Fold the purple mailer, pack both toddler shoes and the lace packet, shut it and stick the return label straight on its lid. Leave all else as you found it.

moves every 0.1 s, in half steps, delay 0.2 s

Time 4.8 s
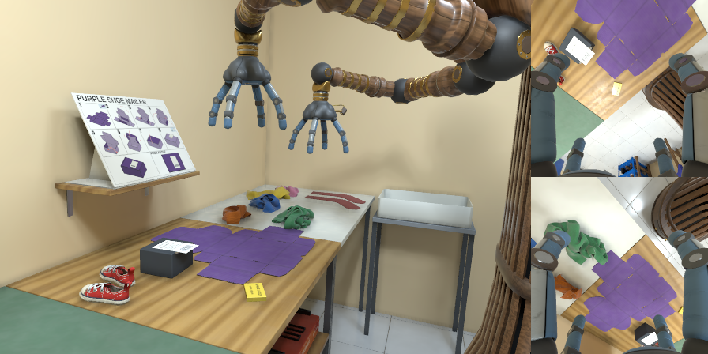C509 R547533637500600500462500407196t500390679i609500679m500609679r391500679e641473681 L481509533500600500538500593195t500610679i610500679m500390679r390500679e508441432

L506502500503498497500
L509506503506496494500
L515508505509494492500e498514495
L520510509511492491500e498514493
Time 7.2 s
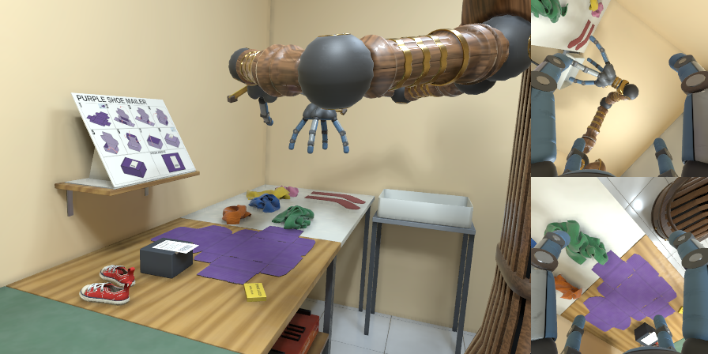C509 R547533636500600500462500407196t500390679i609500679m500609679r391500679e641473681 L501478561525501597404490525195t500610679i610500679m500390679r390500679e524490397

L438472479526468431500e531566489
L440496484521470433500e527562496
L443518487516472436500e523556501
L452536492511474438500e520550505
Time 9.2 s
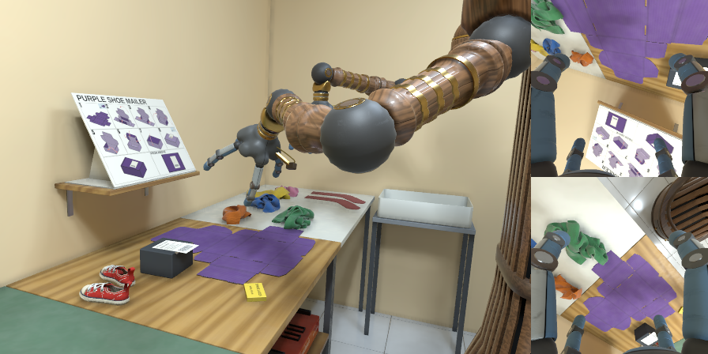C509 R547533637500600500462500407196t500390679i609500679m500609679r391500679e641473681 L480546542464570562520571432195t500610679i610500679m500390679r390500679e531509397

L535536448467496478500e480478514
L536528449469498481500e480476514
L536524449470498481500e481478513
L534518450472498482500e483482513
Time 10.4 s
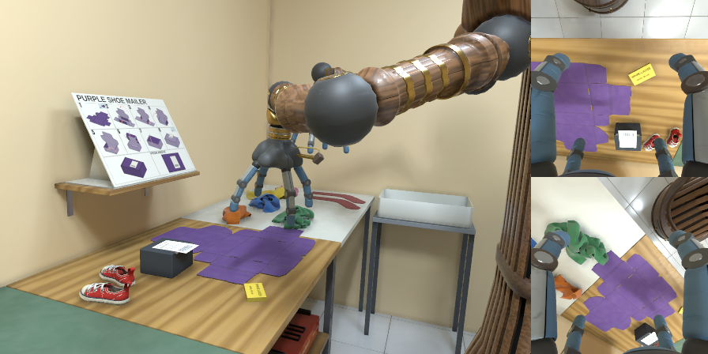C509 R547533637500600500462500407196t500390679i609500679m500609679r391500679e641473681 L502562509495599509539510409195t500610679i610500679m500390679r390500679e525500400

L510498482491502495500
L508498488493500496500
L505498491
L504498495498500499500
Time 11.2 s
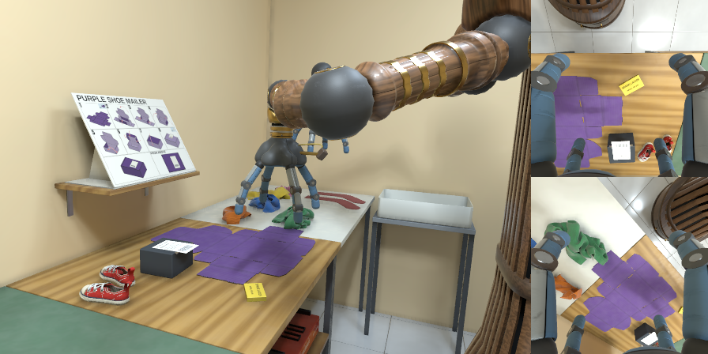C509 R547533637500600500462500407196t500390679i609500679m500609679r391500679e641473681 L506562504500600500539500408195t500610679i610500679m500390679r390500679e523498401

hold
hold
L503498499
hold
L503498499
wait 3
R501502496500502500500
R503508492500506500500
R503514486500512500500
R504522482500518500500
R504528476502522501500
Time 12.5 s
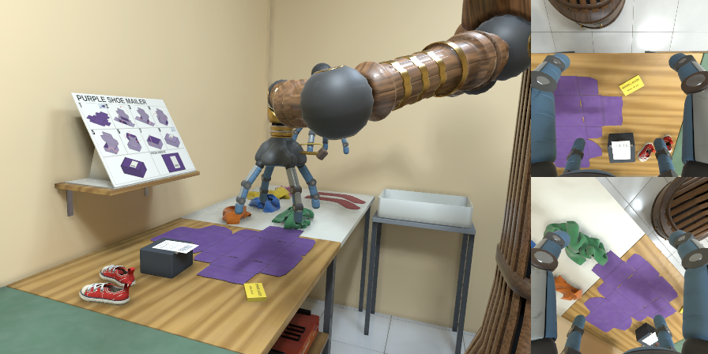C509 R547534636500600500460500408196t500390679i609500679m500609679r391500679e641474681 L506562504500600500539500408195t500610679i610500679m500390679r390500679e523498401

R504534470502526501500
R505540466501530498500
R507542462500532500500
R508542458500532500500
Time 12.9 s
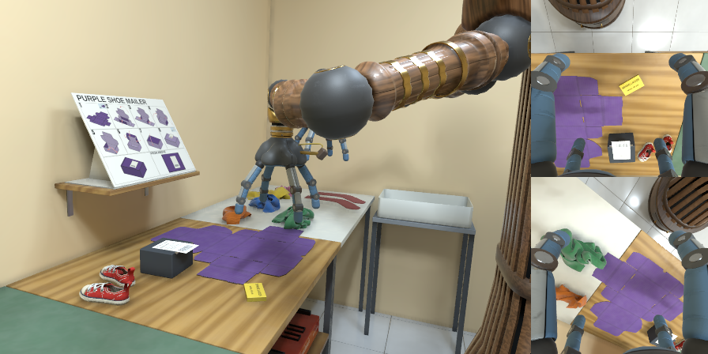C509 R547541631500600500445500416196t500390679i609500679m500609679r391500679e639478680 L506562504500600500539500408195t500610679i610500679m500390679r390500679e523498401

R508542458500534500500
R509540456500534500500
R510538457499532502500
R512534460499528502500
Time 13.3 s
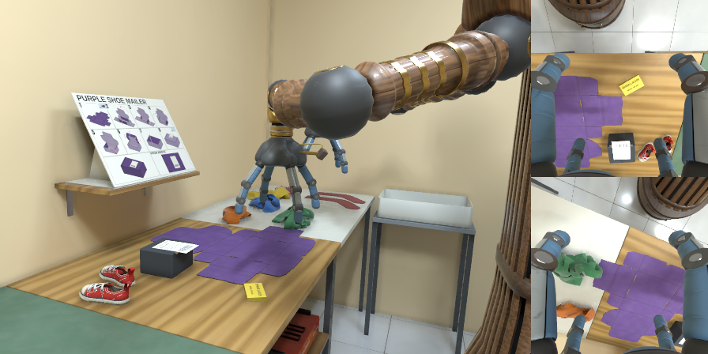C509 R548551622501600500425501434196t500390679i609500679m500609679r391500679e636486678 L506562504500600500539500408195t500610679i610500679m500390679r390500679e523498401

R510528463500524500500e484524490
R508524469500520500500e486516493
R508518475499516502500e492516493
R506512483499512502500e495510496
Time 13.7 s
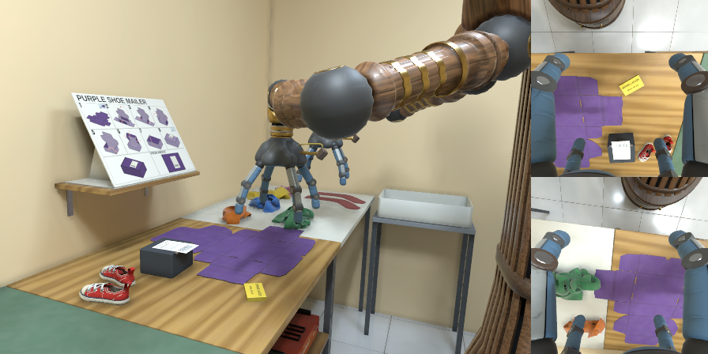C509 R550559613501600500412501452196t500390679i609500679m500609679r391500679e633493676 L506562504500600500539500408195t500610679i610500679m500390679r390500679e523498401

R503504491500506500500e496506499
R503500497500502500500
hold
hold
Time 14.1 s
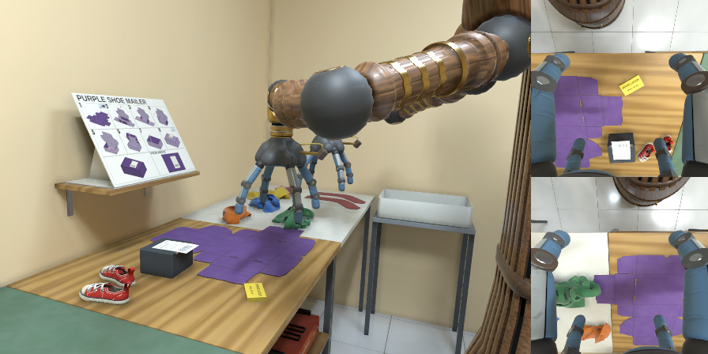C509 R551562610500600500408500461196t500390679i609500679m500609679r391500679e632495675 L506562504500600500539500408195t500610679i610500679m500390679r390500679e523498401

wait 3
R504498499
hold
hold
L501504498500498500500i499500500m500501500r501500500
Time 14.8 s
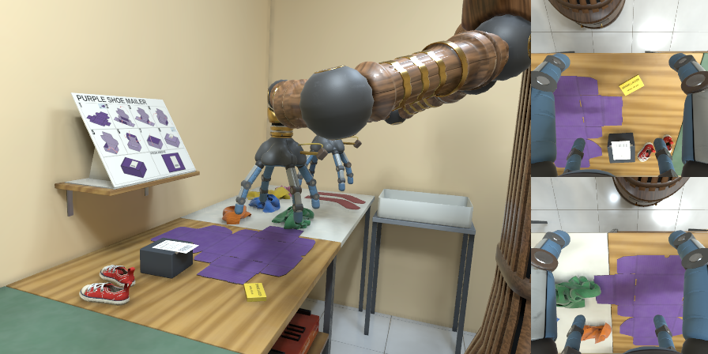C509 R551562610500600500408500461196t500390679i609500679m500609679r391500679e633496675 L506562504500600500539500408195t500610679i610500679m500390679r390500679e523498401

L491536495500484500500t500494500i494500500m500506500r506500500
L482572490500470500500t500488500i488500500m500512500r512500500
L479586488499466502500t500489500i488500500m500512500r512500500
L479586488499466502500t500491500i489500500m500511500r511500500
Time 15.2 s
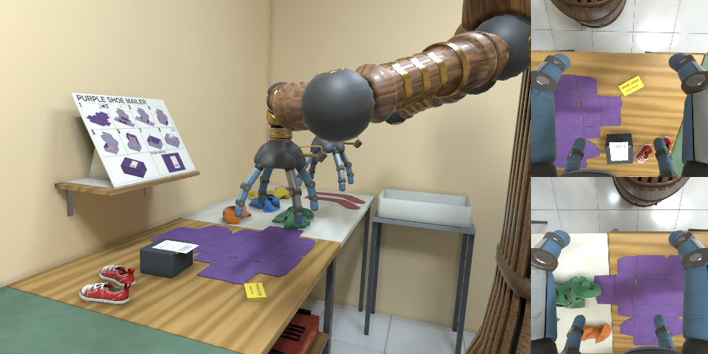C509 R552562610500600500408500461196t500390679i609500679m500609679r391500679e633496675 L505565504500600500544500410195t500608679i608500679m500392679r392500679e524500401

L477586486499464502500t500494500i489500500m500511500r511500500
L472582484499464502500t500495500i489500500m500511500r511500500e522546503
L462576481501466503500t500495500i489500500m500511500r511500500e520538505
L458568479501468503500t500493500i489500500m500511500r511500500e517534506
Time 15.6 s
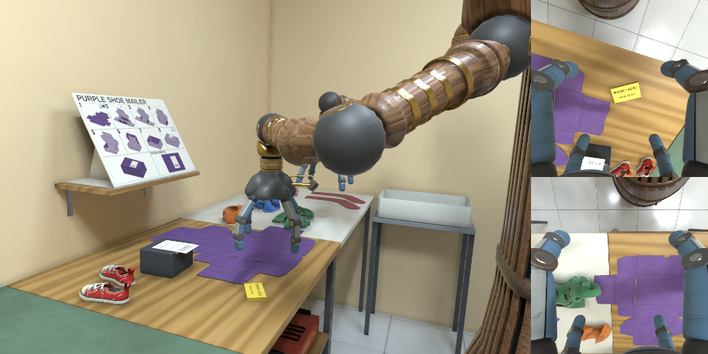C509 R552562610500600500408500461196t500390679i609500679m500609679r391500679e633496675 L499585501501600499566499425168t500595679i593500679m500407679r407500679e530513402

L473540487501480503500t500492500i489500500m500511500r511500500
Lt500491500i489500500m500511500r511500500
L501498498t500491500i488500500m500512500r512500500
Lt500491500i488500500m500512500r512500500
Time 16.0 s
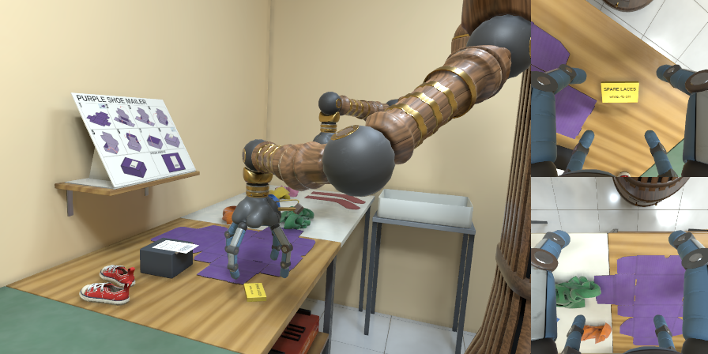C509 R552562610500600500408500461196t500390679i609500679m500609679r391500679e633496675 L492599497501600500581499442147t500587679i579500679m500421679r421500679e533519402

L503498499500500500500t500491500i488500500m500512500r512500500
Lt500491500i495500500m500505500r505500500
Lt500490500i495500500m500505500r505500500
Lt500489500
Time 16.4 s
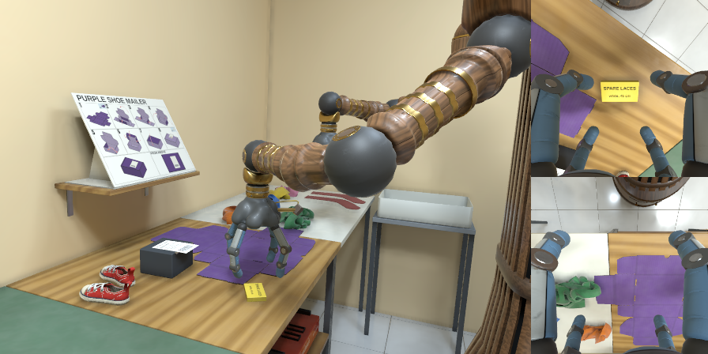C509 R552562610500600500408500461196t500390679i609500679m500609679r391500679e633496675 L491599497500600500581500442119t500574679i564500679m500436679r436500679e533520402

Lt500497499i493500499m500507499r507500499
Lt500489498i481500496m500519496r519500496
L502500501t500497500i500500499m500500499r500500499
L502522501i505500501m500495501r495500501
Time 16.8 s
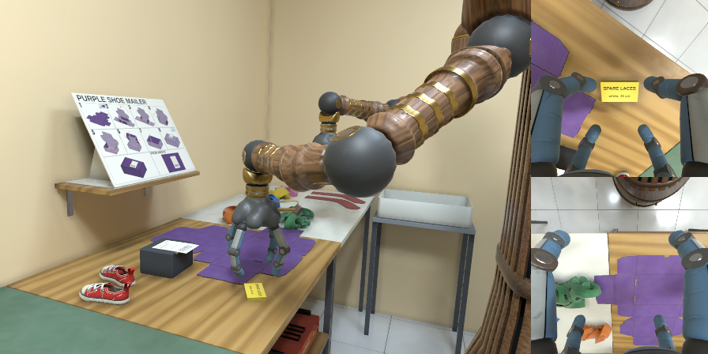C509 R552562610500600500408500461196t500390679i609500679m500609679r391500679e633496675 L491599497500600500581500442105t500564679i561500679m500439679r439500679e533520402

L501552498
L501566498
L500564500
L503550499e504518512
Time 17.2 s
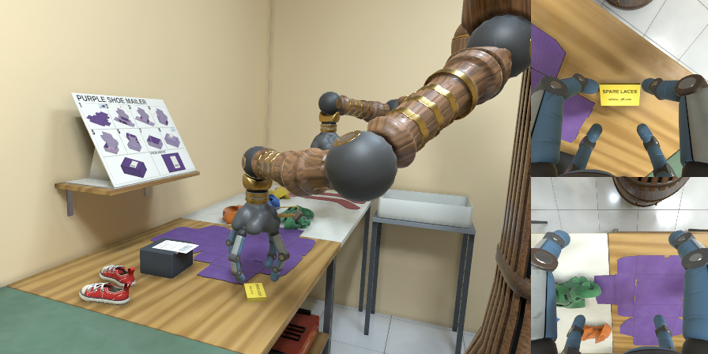C509 R552562610500600500408500461196t500390679i609500679m500609679r391500679e633496675 L491605497500600500581500442101t500561679i559500679m500441679r441500679e535522403

L503532499e501510509
L503516499e500506506
hold
hold
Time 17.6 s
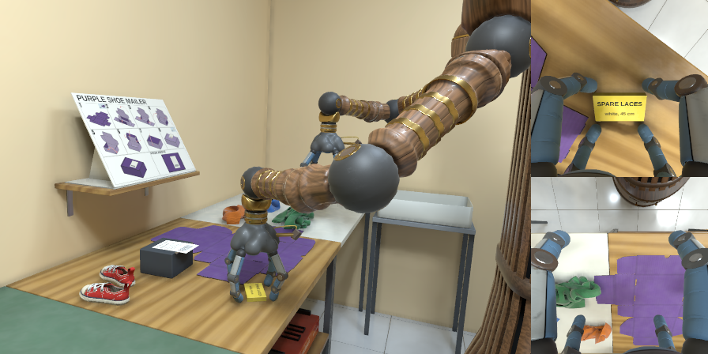C509 R552562610500600500408500461196t500390679i609500679m500609679r391500679e633496675 L491616497500600500581500442102t500561679i560500679m500440679r439500679e536526405

hold
L503506499t500499500
L503504499t500494499i493500499m500507499r507500499
Lt500489498i486500497m500514497r514500497
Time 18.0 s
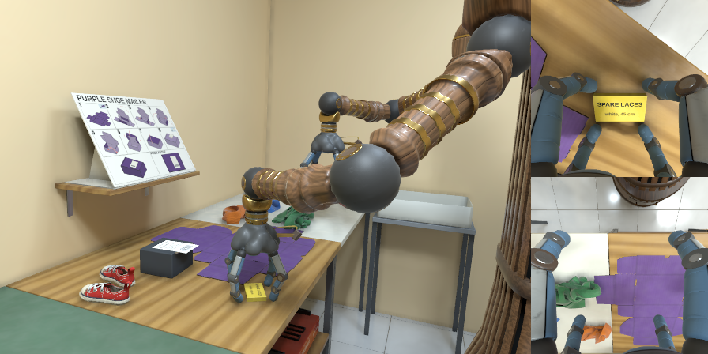C509 R552562610500600500408500461196t500390679i609500679m500609679r391500679e632496675 L491616497500600500581500442102t500561679i560500679m500440679r439500679e536526405

L503502499t500486497i480500496m500520496r520500496
Lt500488497i482500496m500518496r518500496
Lt500490498i486500497m500514497r514500497
Lt500491499i488498498m502511498r511500498
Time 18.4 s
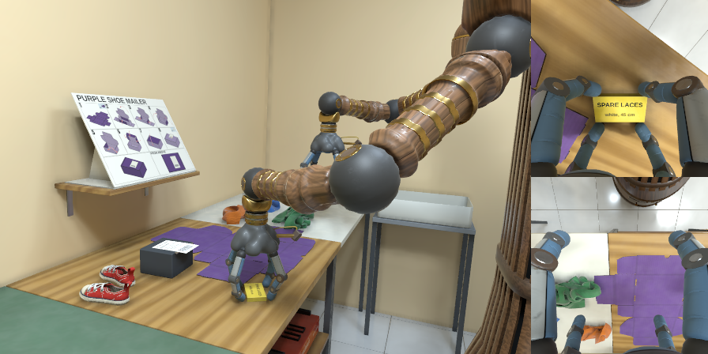C509 R552562610500600500408500461196t500390679i609500679m500609679r391500679e633496675 L491617497500600500581500442080t500551677i549500676m500451676r450500676e536527405

Li490497498r509502498
hold
Li490496497m503511497r509503498
Lr509504498
Lm504511497
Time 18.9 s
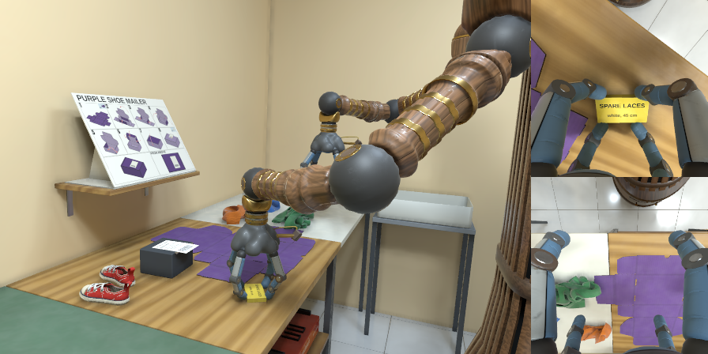C509 R552562610500600500408500461196t500390679i609500679m500609679r391500679e633496675 L491617497500600500581500442070t500546677i544502676m498457677r456499677e536527405

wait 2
L502490501
L502480501
L503468499i490495497r509505497
L503458499
L501452498i490494497m505510497
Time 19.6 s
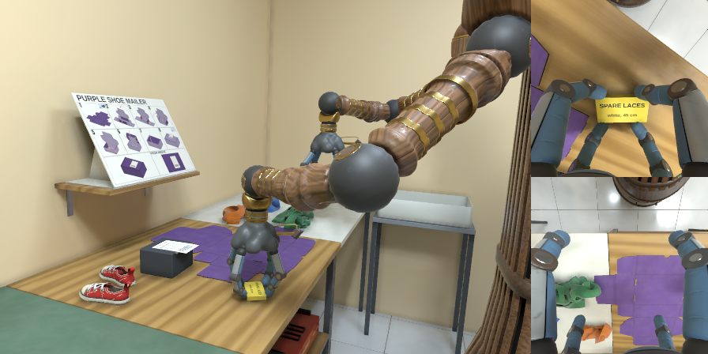C509 R552562610500600500408500461196t500390679i609500679m500609679r391500679e633496675 L491615497500600500581500442070t500546677i544502677m498457677r456499677e536526405

L500454500
L502472501
L502490501
Lm506511496r509506497
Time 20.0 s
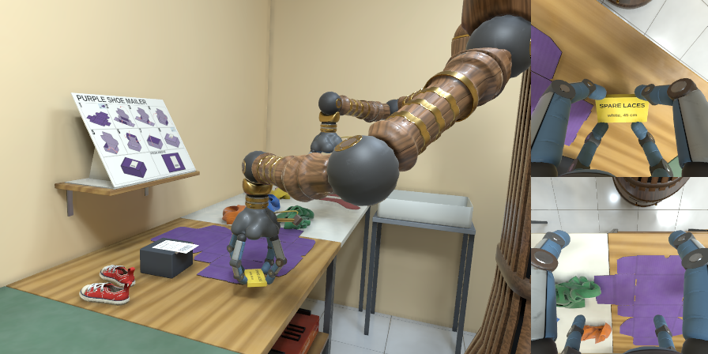C509 R552562610500600500408500461196t500390679i609500679m500609679r391500679e633496675 L491605497500600500581500442070t500546677i544501677m498456677r456499677e535523403

hold
L500498494
L494488462e506482477
L485478427e517472451
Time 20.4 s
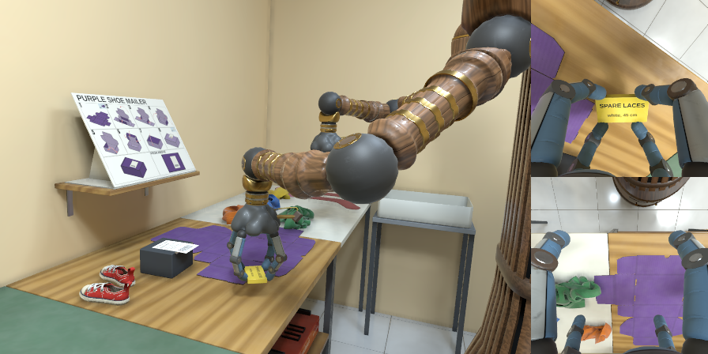C509 R552562610500600500408500461196t500390679i609500679m500609679r391500679e633496675 L491604497500600500581500442070t500546678i544501677m498457677r456499677e535522403

L480484409i490493497m507510496e528476444
L481496407e533484448
L479502408e533484454
L480508415e530488462
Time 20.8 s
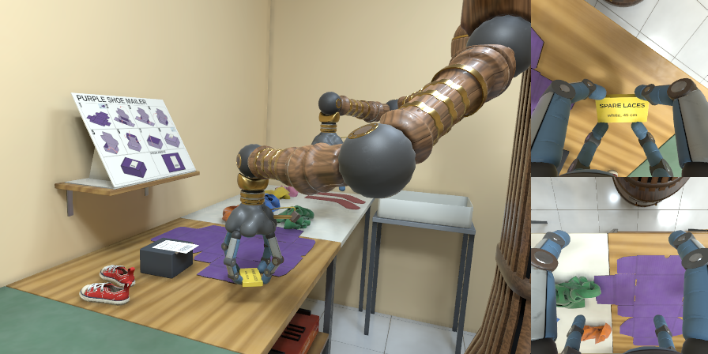C509 R552562610500600500408500461196t500390679i609500679m500609679r391500679e633496675 L488601484500600500581500442070t500546678i544501677m498457677r456499677e539518393

L487526440e522500480
L495542466
L498550487
L501550496i489492496m507511496r509507496
